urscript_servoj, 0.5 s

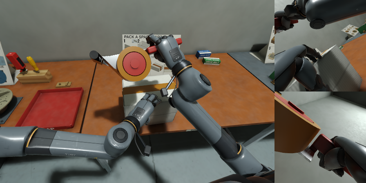R joints -1 37 -10 133 -29 -17 53, 556 -186 1219, 94 18 -28, 24 22 94, 0, tips 29 72 88, 26 69 119, 6 32 74, -12 26 69. L joints 65 39 -99 120 -32 -53 107, 422 -161 991, 44 -48 -76, -53 55 -65, 88, tips 17 6 123, 28 -99 125, 6 -99 124, -17 -99 121. Torso joints 685. Base. Head -14 46. Camera 127 -19 1442, 68 -17 -72, -25 -97 0
servoj([-0.0188, 0.6375, -0.1794, 2.3133, -0.5080, -0.2961, 0.9224]) # right
rq_move(255) # right
set_thumb([0.029, 0.072, 0.088]) # right
set_index([0.026, 0.069, 0.119]) # right
set_middle([0.006, 0.032, 0.074]) # right
set_ring([-0.012, 0.026, 0.069]) # right
servoj([1.1335, 0.6804, -1.7291, 2.1003, -0.5556, -0.9321, 1.8595]) # left
rq_move(20) # left
set_thumb([0.017, 0.006, 0.123]) # left
set_index([0.028, -0.099, 0.125]) # left
set_middle([0.006, -0.099, 0.124]) # left
set_ring([-0.017, -0.099, 0.121]) # left
set_torso([0.685])
set_base([0.000, 0.000, 0.0000])
set_head([-0.2480, 0.7987])

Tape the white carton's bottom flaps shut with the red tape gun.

servoj([-0.1289, 0.4942, -0.1320, 2.3349, -0.5474, -0.3940, 0.9464]) # right
set_thumb([0.032, 0.088, 0.071]) # right
set_index([0.025, 0.053, 0.115]) # right
set_middle([0.006, 0.032, 0.068]) # right
set_ring([-0.012, 0.027, 0.065]) # right
servoj([1.1398, 0.6758, -1.7366, 2.0929, -0.5122, -0.9248, 1.8487]) # left
rq_move(59) # left
set_thumb([0.017, 0.006, 0.124]) # left
set_index([0.028, -0.097, 0.125]) # left
set_middle([0.006, -0.082, 0.125]) # left
set_base([0.000, 0.000, -0.0003])
